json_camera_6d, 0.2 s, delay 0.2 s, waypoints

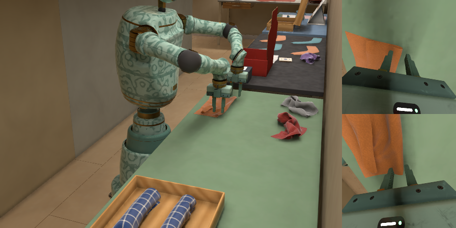R 227 -20 1851, 1 93 38, 94 12 -32, 30. L 344 -108 2066, 0 93 38, 93 14 -34, 33. Base. Camera 1512, 0 -93 -38
{"right": {"position": [0.227, -0.020, 1.851], "rotation": [0.345, -0.358, 0.867, 0.939, 0.125, -0.322], "gripper": 0.030}, "left": {"position": [0.344, -0.108, 2.066], "rotation": [0.366, -0.350, 0.862, 0.931, 0.139, -0.339], "gripper": 0.033}, "base": [0.000, 0.000, 0.000]}

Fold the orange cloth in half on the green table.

{"right": {"position": [0.229, -0.002, 1.859], "rotation": [0.345, -0.363, 0.866, 0.939, 0.125, -0.321], "gripper": 0.030}, "left": {"position": [0.343, -0.090, 2.074], "rotation": [0.374, -0.353, 0.857, 0.927, 0.137, -0.348], "gripper": 0.033}, "base": [0.000, 0.001, 0.000]}
